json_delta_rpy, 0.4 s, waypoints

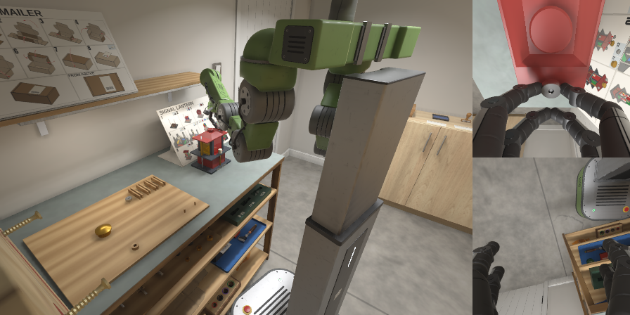R 164 -464 89, 0 0 -100, 0 100 0, 126, tips 18 -74 147, 18 74 147, -18 74 147, -18 -74 147. L 597 -57 189, 6 -28 -96, 97 22 0, 19, tips 19 17 146, 18 -18 146, -18 -5 146, -18 5 146. Base. Camera -328 650 635, 66 -58 -48, -65 -76 3

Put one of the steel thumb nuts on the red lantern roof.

{"right": {"position": {"x": 0.2, "y": -0.3, "z": -0.2}, "rotation": {"roll": -0.1, "pitch": 0.0, "yaw": 0.0}, "index": {"index_x": 0.0, "index_y": -0.1, "index_z": 0.0}, "middle": {"middle_x": 0.0, "middle_y": -0.1, "middle_z": 0.0}}, "left": {"position": {"x": -12.1, "y": 1.8, "z": 0.1}, "rotation": {"roll": -0.1, "pitch": 0.1, "yaw": -45.8}, "grip": 0.03, "thumb": {"thumb_x": -0.1, "thumb_y": -14.0, "thumb_z": -5.9}, "index": {"index_x": 1.0, "index_y": 19.0, "index_z": -7.0}, "middle": {"middle_x": 0.0, "middle_y": 17.4, "middle_z": -9.0}, "ring": {"ring_x": 0.0, "ring_y": -17.4, "ring_z": -9.1}}, "base": {"forward": -0.1, "left": -0.1, "turn_left": 0.0}}
